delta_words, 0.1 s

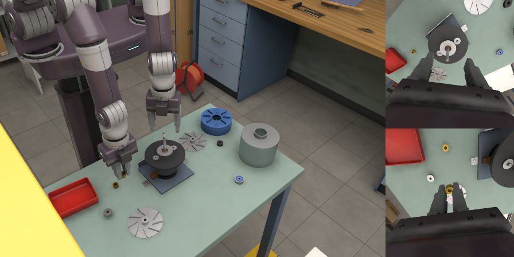R -194 747 655, -1 100 1, 77 0 64, 17. L -74 680 784, 0 100 1, 99 0 -10, 67. Base. Camera 886, 1 66 75, 100 -2 0

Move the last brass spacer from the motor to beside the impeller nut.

R down 53 away 1 tipaway 0 close 17 L left 6 down 28 near 6 tipaway 0 B500500500
